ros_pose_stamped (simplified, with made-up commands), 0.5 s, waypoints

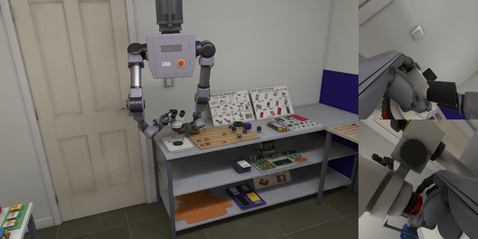R 185 -11 910, -88 47 0, 46 88 -13, 28, tips 15 17 124, 23 75 126, 5 44 64, -12 42 57, -28 40 52. L 170 22 1019, 26 -96 11, -94 -28 -18, 74, tips 15 -4 125, 25 -97 127, 5 -91 126, -12 -43 56, -28 -40 51. Base. Camera -1672 -3 1639, 94 -1 -33, -3 -100 -5
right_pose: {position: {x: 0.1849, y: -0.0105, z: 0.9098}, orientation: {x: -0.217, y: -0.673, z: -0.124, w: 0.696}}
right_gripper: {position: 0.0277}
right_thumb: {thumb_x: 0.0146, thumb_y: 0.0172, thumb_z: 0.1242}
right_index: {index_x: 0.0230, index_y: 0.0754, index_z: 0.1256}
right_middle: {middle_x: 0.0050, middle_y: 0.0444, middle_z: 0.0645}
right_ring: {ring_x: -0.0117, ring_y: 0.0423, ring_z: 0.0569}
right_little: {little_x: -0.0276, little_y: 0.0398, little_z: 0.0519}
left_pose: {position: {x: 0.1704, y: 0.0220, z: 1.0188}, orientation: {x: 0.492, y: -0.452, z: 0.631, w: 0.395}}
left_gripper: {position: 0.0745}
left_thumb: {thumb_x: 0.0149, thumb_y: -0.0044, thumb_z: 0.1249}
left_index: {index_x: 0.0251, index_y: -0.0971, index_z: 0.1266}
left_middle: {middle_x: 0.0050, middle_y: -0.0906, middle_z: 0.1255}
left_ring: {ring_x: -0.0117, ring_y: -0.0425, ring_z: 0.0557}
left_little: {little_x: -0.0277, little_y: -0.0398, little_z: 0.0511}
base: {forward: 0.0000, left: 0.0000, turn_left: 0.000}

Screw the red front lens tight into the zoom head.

right_pose: {position: {x: 0.1820, y: -0.0110, z: 0.9087}, orientation: {x: -0.359, y: -0.609, z: -0.278, w: 0.650}}
right_gripper: {position: 0.0312}
right_thumb: {thumb_x: 0.0146, thumb_y: 0.0145, thumb_z: 0.1243}
right_index: {index_x: 0.0232, index_y: 0.0780, index_z: 0.1259}
right_middle: {middle_x: 0.0050, middle_y: 0.0439, middle_z: 0.0650}
right_ring: {ring_x: -0.0117, ring_y: 0.0422, ring_z: 0.0581}
right_little: {little_x: -0.0276, little_y: 0.0388, little_z: 0.0530}
left_pose: {position: {x: 0.1706, y: 0.0220, z: 1.0191}, orientation: {x: 0.491, y: -0.453, z: 0.631, w: 0.394}}
left_gripper: {position: 0.0593}
left_thumb: {thumb_x: 0.0177, thumb_y: -0.0487, thumb_z: 0.1166}
left_index: {index_x: 0.0271, index_y: -0.0851, index_z: 0.1286}
left_middle: {middle_x: 0.0040, middle_y: -0.0671, middle_z: 0.1215}
left_ring: {ring_x: -0.0116, ring_y: -0.0421, ring_z: 0.0560}
left_little: {little_x: -0.0273, little_y: -0.0394, little_z: 0.0514}
